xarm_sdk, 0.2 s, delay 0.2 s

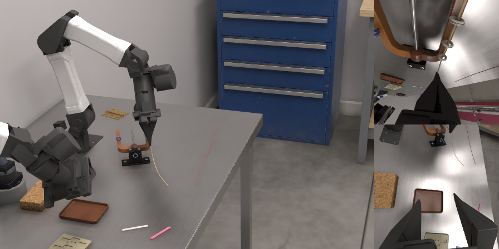R 249 -23 117, 15 63 -77, 91 22 35, 75. L 306 291 61, 25 -43 -87, 88 48 1, 0. Camera 996 -1205 914, -32 84 -44, 94 34 -4
right.set_servo_cartesian([248.7, -23.3, 116.5, 155.3, -32.6, 117.3])
right.set_gripper_position(850)
left.set_servo_cartesian([305.8, 291.3, 61.2, 179.0, 29.6, 118.3])
left.set_gripper_position(0)

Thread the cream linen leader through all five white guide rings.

left.set_servo_cartesian([288.4, 321.4, 61.2, 178.8, 30.0, 118.0])
